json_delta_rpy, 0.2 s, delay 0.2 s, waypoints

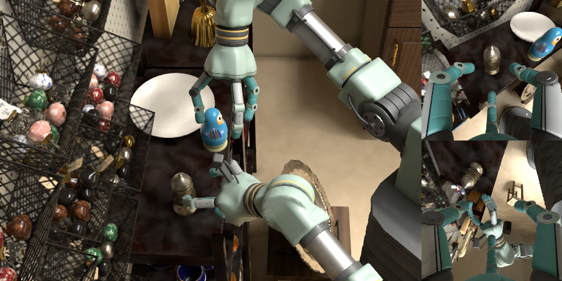R 346 -372 215, 39 31 -87, -57 82 4, 91, tips 0 -54 147, 46 27 147, -46 27 147. L 441 -330 104, 14 -78 -62, -80 -45 39, 71, tips 0 43 146, 38 -22 147, -38 -22 147. Camera 836 264 1176, -35 -51 -79, -76 64 -7

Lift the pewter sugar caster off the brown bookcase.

{"right": {"rotation": {"roll": -0.2, "pitch": 0.2, "yaw": -0.1}, "thumb": {"thumb_x": 0.0, "thumb_y": -1.2, "thumb_z": 0.0}, "index": {"index_x": 0.0, "index_y": 0.1, "index_z": 0.2}, "middle": {"middle_x": 1.0, "middle_y": -0.7, "middle_z": 0.0}}, "left": {"position": {"x": 4.8, "y": -28.1, "z": -22.0}, "thumb": {"thumb_x": 0.0, "thumb_y": -0.1, "thumb_z": 0.1}, "index": {"index_x": 0.3, "index_y": -0.3, "index_z": 0.0}, "middle": {"middle_x": -0.5, "middle_y": -0.2, "middle_z": 0.1}}}
